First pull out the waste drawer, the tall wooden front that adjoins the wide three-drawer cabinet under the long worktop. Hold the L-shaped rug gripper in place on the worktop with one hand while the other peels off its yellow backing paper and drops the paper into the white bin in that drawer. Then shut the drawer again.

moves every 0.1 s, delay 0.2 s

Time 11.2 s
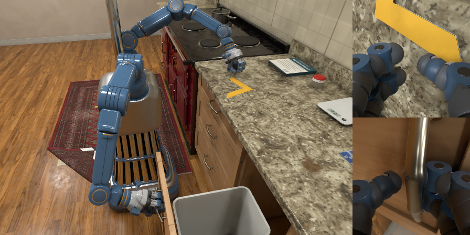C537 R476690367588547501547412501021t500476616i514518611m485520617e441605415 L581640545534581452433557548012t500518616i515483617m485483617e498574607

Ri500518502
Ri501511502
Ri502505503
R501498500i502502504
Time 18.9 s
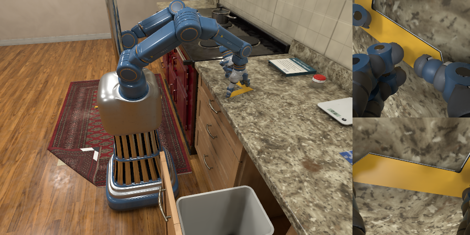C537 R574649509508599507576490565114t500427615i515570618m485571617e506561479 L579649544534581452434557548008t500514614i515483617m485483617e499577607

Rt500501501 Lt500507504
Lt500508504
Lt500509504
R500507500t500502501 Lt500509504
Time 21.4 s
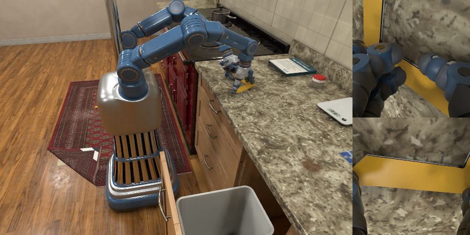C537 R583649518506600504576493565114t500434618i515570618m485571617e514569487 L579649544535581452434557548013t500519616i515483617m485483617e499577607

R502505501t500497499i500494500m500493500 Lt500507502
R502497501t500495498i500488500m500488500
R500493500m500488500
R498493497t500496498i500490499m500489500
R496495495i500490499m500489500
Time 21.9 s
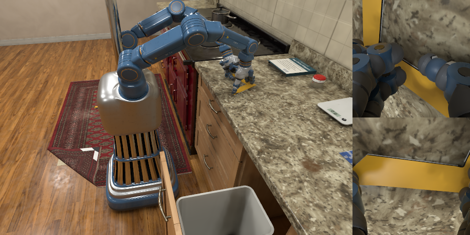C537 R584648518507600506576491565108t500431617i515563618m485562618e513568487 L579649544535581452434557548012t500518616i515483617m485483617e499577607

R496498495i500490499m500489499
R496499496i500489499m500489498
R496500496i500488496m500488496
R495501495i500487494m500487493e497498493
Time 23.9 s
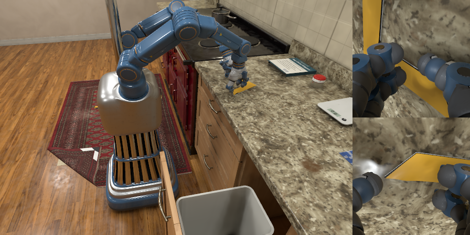C537 R573646509508599507576489565048t500462611i515533609m485532609e504559477 L579649544535581452433557548012t500518616i515483617m485483617e499577607

R496500495t500499497
R497500497i500503501m500502501 Lt500506502
Rm500501500
hold
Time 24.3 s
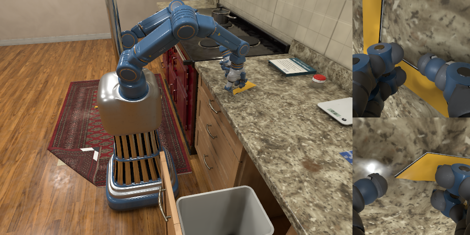C537 R570646507508599507575489565045t500465608i515532609m485533609e502558476 L579649544535581452433557548012t500518616i515483617m485483617e499577607

hold
Ri500501500m500501500 L501504499t500508503i500499500m500499500
R502499500t500494504i500506504m500506504 L501499499501501501500t500514502i500493500m500493500
R503498500t500490507i500510507m500509506 L500493499504502502500t500522501i500488500m500488500
R503497502t500484508i500514507m500517508 L499486502507504504500t500528499i500483500m500483500
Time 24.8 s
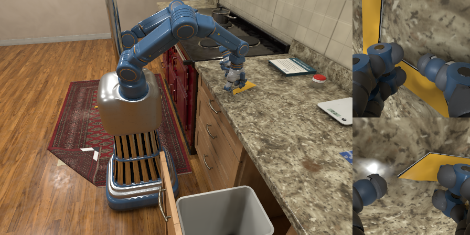C537 R570646507508599507576489565046t500465608i515534609m485534609e502558476 L579649544534581452433557549013t500518616i515483617m485483617e499577606

R502495502t500483505i500519505m500519505 L497482508510505506500t500532496i500481500m500481500
R503495502t500481502i500518502m500518502 L495486513512506507500t500520497i500479500m500479500
R503495502t500479500i500519501m500518500 L493494518513506507500t500512499i500479500m500479500e503499491
R503496502t500483501i500516501m500516501 L493498520514506508500t500509501i500479500m500479500e503502491
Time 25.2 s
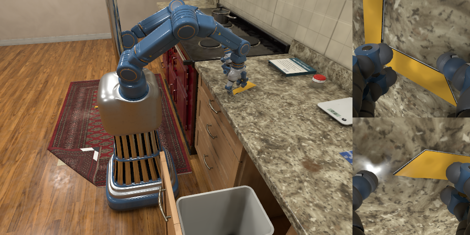C537 R572645507508599507576489565077t500449616i515549617m485550617e503558477 L579643546526588461433546559057t500547616i515467617m485467617e499574602

R503495502 L493499521515507508500t500512501i500479500m500479500
R503495502i500507500m500506500 L492499521515507508500t500515501i500479500m500479500
R503495501t500497499i500504499m500503499 L492500521514507508500t500513501i500484500m500484500
R502496501m500502499 L492500521514507508500
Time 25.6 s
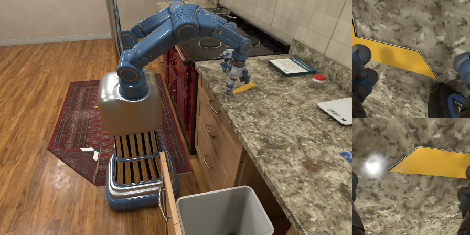C537 R573643508508599507576489565114t500430616i515567618m485568618e503558478 L576642555512597479436524573093t500560616i515445618m485445618e500575597

R502497501 L493500521514506508500i500494499m500494499
L494499516512505507500t500502499
L495500512509504505500
L497500507505502503500
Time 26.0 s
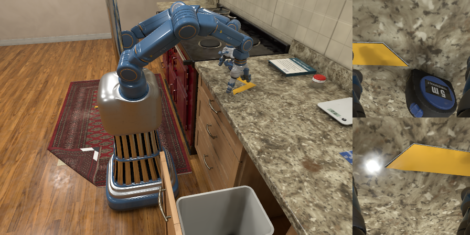C537 R575641509508599507576489565114t500428616i515570617m485570617e504559478 L573642564500600499442500582115t500571616i515431618m485431618e502577592

hold
hold
hold
hold
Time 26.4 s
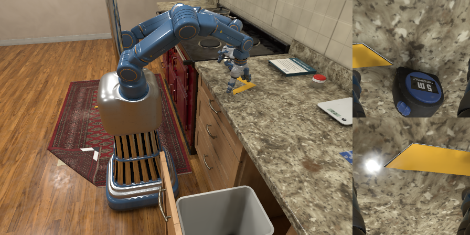C537 R575642509508599507576490565114t500428616i515570617m485570617e504559478 L572642567496600505445493583115t500572615i515430617m485430617e503578590

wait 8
L500502501
L502505503
L503508505
L503509505
L503507504
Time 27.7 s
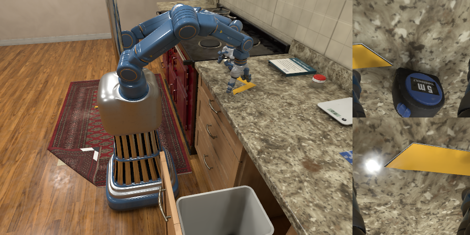C537 R575642509508599507576490565114t500428616i515570617m485570617e504559478 L573644567496600505445493583115t500572615i515430617m485430617e503579590

L502506503
L501507502
L500508501
L500508500
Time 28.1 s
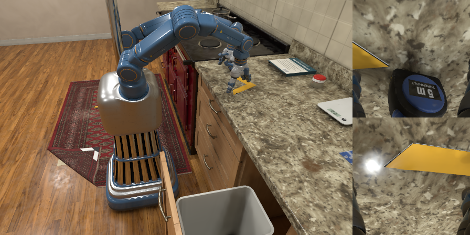C537 R575642509508599507576490565114t500428616i515570617m485570617e504559478 L574647569496600505445493583115t500572615i515430617m485430617e504581591

L499507499
L497505497501501500500
L496504494501502500500
L495504490501503501500
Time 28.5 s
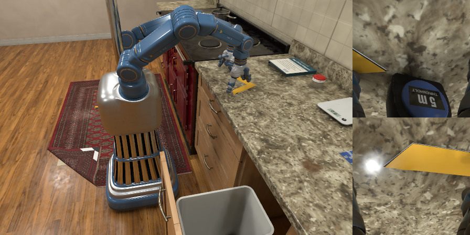C537 R574641509508599507576489565114t500428616i515570617m485570617e504559478 L574650569497600505445494583115t500572615i515429617m485429617e504581591

L493503487501504502500i501501501m501501501
L492503486501505502500
L492503487501504501500
L493503490501503501500m501503502
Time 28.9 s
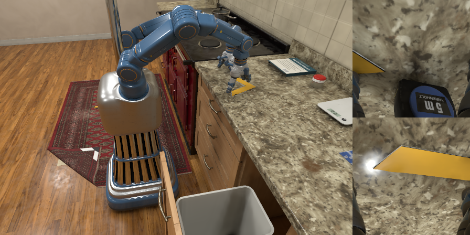C537 R574642509508599507576490565114t500428616i515570617m485570617e504559478 L572650565497600505448495585115t500572615i515428617m484428616e503580590

L495504492501503502500
L497506495i501503502m501504502
L498508497
Li501504502
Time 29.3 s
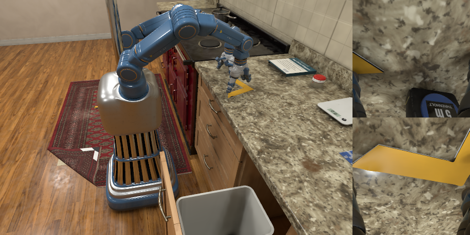C537 R574641509508599507576489565114t500428616i515570617m485570617e504559478 L570650561498600504452495587115t500572615i515428617m484428617e503578590

Lm502505502
Li501504501
hold
Li501504501m502505502
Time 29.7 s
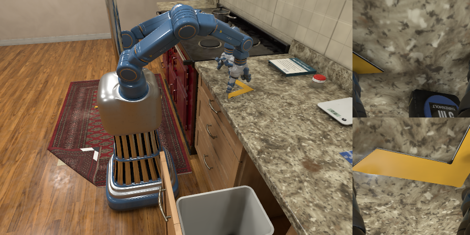C537 R574641509508599507576489565114t500428616i515570617m485570617e504559478 L570650560498600503452497588115t500572615i515428617m485428617e503578590

R501501500 Li501505502
R503509498 L497508501504501503500
R504516496 L497508500505501503500m501506502
R503516497 Li501506503
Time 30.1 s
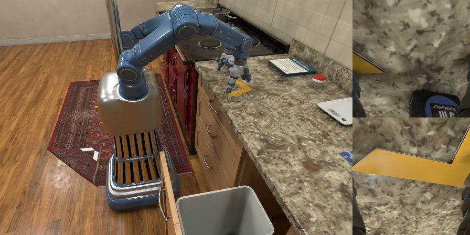C537 R575642509508599507575489565114t500428615i515570617m485570617e504559478 L570650560499600503452497587115t500572615i515428616m485428617e503578590

R502511499 Lm501507503
R501509500 L497509501i501506503
R500509500 Lm502507503
R500509501 Li501507503
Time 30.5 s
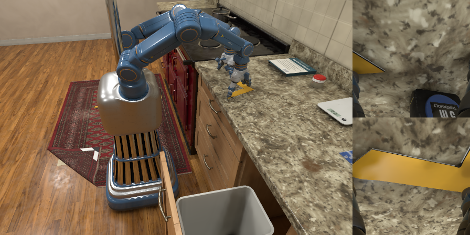C537 R576648508508599507576489565114t500428615i515570617m485570617e506562478 L570650560499600504452496588115t500572615i515428617m485428616e503578589

R501510501
R502509503 Lm502508504
R504508505t500503501 Li502508503
R505508507t500504502
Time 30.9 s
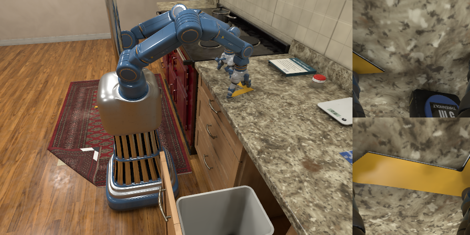C537 R576649508507600506575491565114t500426614i515570617m485570617e508563479 L570650560499600504452496588115t500572615i515428617m485428617e503578589

R505507508t500506504 Lm502508503
R504505506t500509505
R503505504t500512507
R502505503t500514507
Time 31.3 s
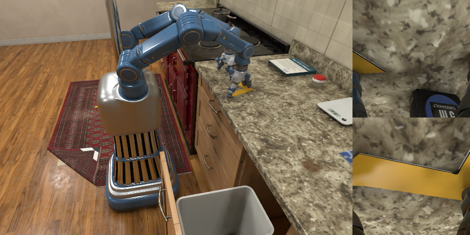C537 R577650510506600505575492565114t500421611i515570617m485570617e509565481 L570650560499600504452496587115t500572615i515429617m485430618e503578590

Rt500515508 Li502507503
Rt500516508
Rt500516508
hold
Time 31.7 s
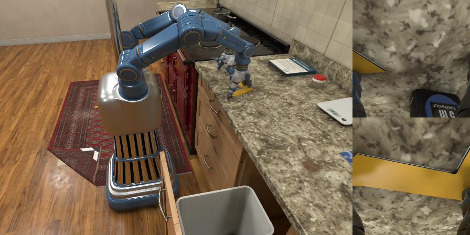C537 R577650510506600505575492565114t500423613i515570617m485570617e509565481 L570650560499600504452496587115t500572615i515430617m485430618e503578590

Rt500516507
R504507505503500497500 Lm502506502
R506506508504500496500t500514506
R508506510505500496500t500514506
